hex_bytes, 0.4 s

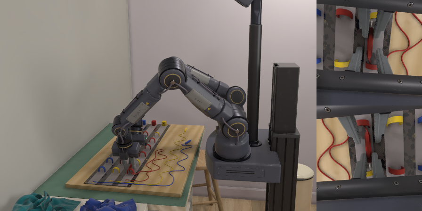R -132 630 1480, -8 93 -36, -97 0 22, 10. L -142 630 1436, 8 93 37, 97 0 -22, 27. Base. Camera 1478, -1 25 97, 100 3 0

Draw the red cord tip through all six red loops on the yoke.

802A267FA800800800FE37F75DE7F6800800800FE4800800800
